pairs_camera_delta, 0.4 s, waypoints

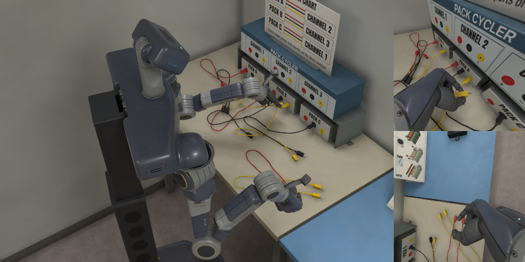R 330 197 1563, 32 -29 90, 39 91 15, 13, tips 16 27 124, 15 67 125, 7 43 74, -10 40 66, -22 39 59. L 340 -116 1980, 69 56 47, 18 50 -85, 2, tips 14 -33 125, 17 -57 126, 6 -44 69, -9 -40 61, -20 -39 56. Base. Camera 2266, -6 -72 -69

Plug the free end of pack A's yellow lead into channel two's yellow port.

R: position x=+0 y=+0 z=+0 grip=-1 thumb thumb_x=+1 thumb_y=+1 thumb_z=+0 index index_x=+0 index_y=+1 index_z=+0 middle middle_x=+0 middle_y=+0 middle_z=-1 ring ring_x=+0 ring_y=+0 ring_z=+0 little little_x=+0 little_y=+0 little_z=-1 | L: position x=-7 y=-69 z=-8 rotation rx=-18.6 ry=-7.9 rz=-14.4 grip=-2 thumb thumb_x=+4 thumb_y=-26 thumb_z=-10 index index_x=+4 index_y=+25 index_z=-12 middle middle_x=+0 middle_y=+0 middle_z=-5 ring ring_x=-1 ring_y=-1 ring_z=-4 little little_x=+0 little_y=-1 little_z=-4 | base forward=+0 left=+0 turn_left=+0.0
